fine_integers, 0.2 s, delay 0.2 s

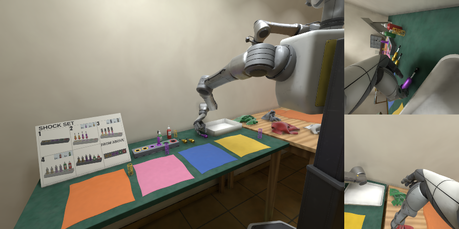R 561 31 498, 0 0 -100, 100 0 0, 104, tips 9 -10 133, 25 112 135, 7 113 135, -11 113 131. L 567 352 32, -58 -25 -78, 40 -92 0, 20, tips 14 -25 134, 16 -76 136, 7 -47 80, -11 -43 71. Base. Camera -537 626 482, 97 -4 -25, -6 -100 -6
56107,3060,49835,22209,22218,-43,10370,876,-994,13308,2491,11223,13493,654,11267,13535,-1140,11306,13135,56685,35243,3197,27819,5749,-9817,1988,1443,-2539,13406,1612,-7636,13576,653,-4660,7990,-1079,-4346,7096,0,0,0

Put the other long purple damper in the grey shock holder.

56143,3062,49824,22207,22219,-29,10370,877,-993,13308,2491,11222,13493,655,11266,13535,-1140,11305,13136,56799,35374,1773,27817,5744,-9816,1934,1427,-2550,13405,1593,-7578,13567,621,-4736,7945,-1077,-4346,7106,0,0,1
